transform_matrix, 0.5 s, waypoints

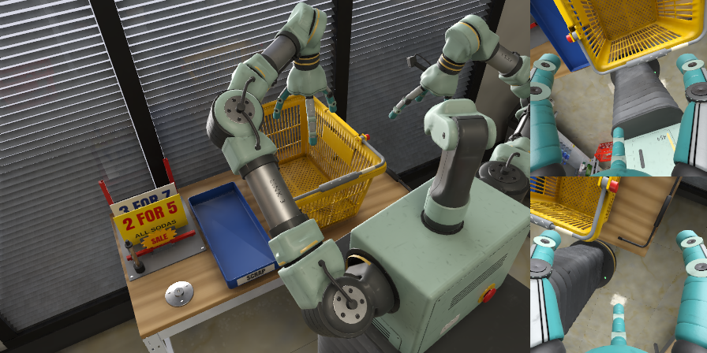R 358 -366 383, 25 17 -95, -31 -92 -25, 142, tips 0 -82 147, 71 41 147, -71 41 147. L 450 -51 460, 0 0 -100, 0 -100 0, 142, tips 0 82 147, 71 -41 147, -71 -41 147. Base. Camera -226 481 1054, 64 -37 -67, -57 -82 -8
right matrix: 0.920 -0.306 0.247 0.358 -0.352 -0.920 0.173 -0.366 0.175 -0.246 -0.954 0.383; gripper: 0.142; thumb: 0.000 -0.082 0.147; index: 0.071 0.041 0.147; middle: -0.071 0.041 0.147
left matrix: 1.000 0.002 -0.002 0.450 0.002 -1.000 0.001 -0.051 -0.002 -0.001 -1.000 0.460; gripper: 0.142; thumb: 0.000 0.082 0.147; index: 0.071 -0.041 0.147; middle: -0.071 -0.041 0.147
base: 0.000 0.000 0.000

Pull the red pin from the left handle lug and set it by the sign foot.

right matrix: 0.984 -0.177 0.008 0.484 -0.177 -0.984 0.001 -0.310 0.007 -0.002 -1.000 0.323
left matrix: 0.985 -0.174 -0.001 0.544 -0.174 -0.985 0.001 0.032 -0.002 0.000 -1.000 0.323
